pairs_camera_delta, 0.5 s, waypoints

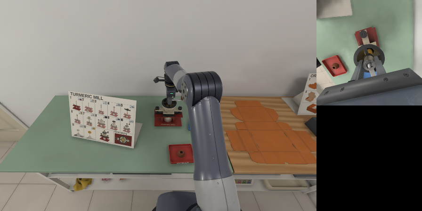R 70 -31 851, 0 70 72, -1 -72 70, 31. Base. Camera 781, 0 -70 -71

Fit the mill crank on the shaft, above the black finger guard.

position x=+0 y=+3 z=+2 rotation rx=-0.2 ry=+0.1 rz=+0.0 grip=+11 | base forward=+0 left=+0 turn_left=+0.0
